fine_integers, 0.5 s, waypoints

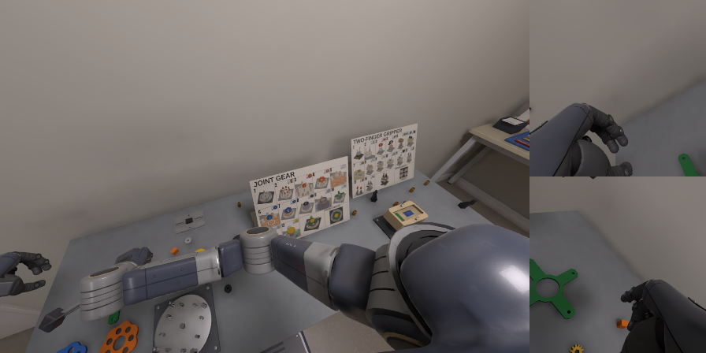R 381 267 143, 0 0 -100, 96 28 0, 72, tips 15 -13 123, 15 106 124, 6 44 75, -10 40 66, -22 39 59. L 411 442 253, 17 3 -98, -97 -17 -17, 18, tips 15 -30 124, 24 -64 125, 6 -63 126, -10 -40 66, -21 -39 59. Base. Head -20 46. Camera 109 -25 726, 65 -24 -72, -34 -94 0
38138,26692,14292,18789,25138,8,7244,1499,-1266,12286,1544,10597,12362,591,4360,7453,-978,4026,6598,-2152,3917,5949,41102,44197,25264,-23038,19297,-1711,1837,1491,-2999,12443,2410,-6353,12534,594,-6319,12558,-1011,-4027,6581,-2146,-3892,5937,0,0,0,-3499,7997

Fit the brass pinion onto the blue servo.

37864,26510,8363,18789,25181,-102,4308,1520,687,12495,1552,8267,12562,578,4374,7496,-979,4028,6613,-2063,3937,5927,41102,44171,25276,-22993,19372,-1696,1805,1509,-3014,12442,2414,-6357,12533,592,-6323,12555,-1023,-3908,6410,-2089,-3818,5869,1,13,1,-3496,7997
